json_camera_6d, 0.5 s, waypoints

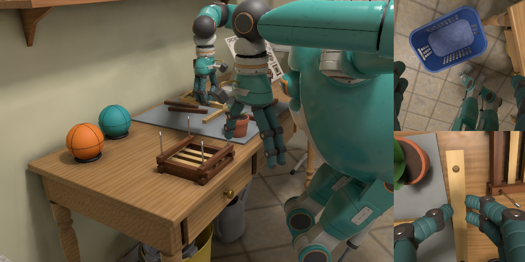R 35 -104 1159, 5 92 39, -60 34 -72, 12, tips 0 -15 145, 12 13 147, -12 14 147. L 106 27 685, 5 92 39, -50 -32 81, 126, tips 0 75 145, 12 -74 147, -12 -74 147. Base. Camera 514, -5 -92 -39
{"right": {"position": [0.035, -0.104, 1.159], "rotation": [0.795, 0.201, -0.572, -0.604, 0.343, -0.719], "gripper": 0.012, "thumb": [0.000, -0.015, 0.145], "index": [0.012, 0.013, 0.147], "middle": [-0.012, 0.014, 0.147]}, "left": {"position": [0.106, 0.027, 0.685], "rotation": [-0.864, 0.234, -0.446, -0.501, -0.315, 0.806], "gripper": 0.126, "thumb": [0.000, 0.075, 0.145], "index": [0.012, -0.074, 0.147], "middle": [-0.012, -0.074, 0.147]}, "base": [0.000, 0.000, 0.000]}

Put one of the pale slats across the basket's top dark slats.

{"right": {"position": [0.058, -0.064, 1.067], "rotation": [0.835, 0.176, -0.521, -0.548, 0.352, -0.759], "gripper": 0.000, "thumb": [0.000, 0.006, 0.134], "index": [0.012, -0.005, 0.139], "middle": [-0.012, -0.004, 0.139]}, "left": {"position": [0.106, 0.027, 0.685], "rotation": [-0.864, 0.234, -0.446, -0.502, -0.317, 0.805], "gripper": 0.126, "thumb": [0.000, 0.075, 0.145], "index": [0.012, -0.074, 0.147], "middle": [-0.012, -0.074, 0.147]}, "base": [0.000, 0.000, 0.000]}
